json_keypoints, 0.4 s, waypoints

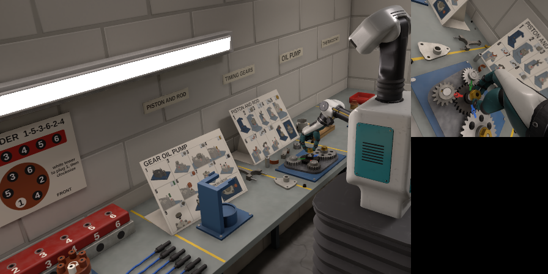R 497 -494 911, 0 0 -100, 89 46 0, 17, tips 15 31 124, 24 64 126, 6 61 125, -11 43 56, -22 42 51. Base. Camera -345 1012 1695, 66 -65 -38, -72 -69 -9
{"arm": {"points": [497.5, -494.0, 1031.1, 480.8, -502.7, 911.1, 513.5, -485.6, 911.0], "thumb": [15.4, 30.6, 124.4], "index": [23.5, 63.7, 125.6], "middle": [6.1, 61.3, 125.1], "ring": [-10.5, 43.2, 56.2], "little": [-22.0, 41.7, 50.6]}, "base": [0.0, 0.0, 0.000]}

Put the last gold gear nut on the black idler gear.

{"arm": {"points": [496.9, -494.2, 1018.2, 487.8, -499.1, 898.2, 507.2, -489.2, 898.2], "thumb": [17.8, 43.7, 120.4], "index": [21.8, 53.1, 122.4], "middle": [6.1, 58.7, 123.8], "ring": [-10.7, 43.4, 56.1], "little": [-21.6, 41.7, 50.6]}, "base": [0.0, -0.1, 0.000]}
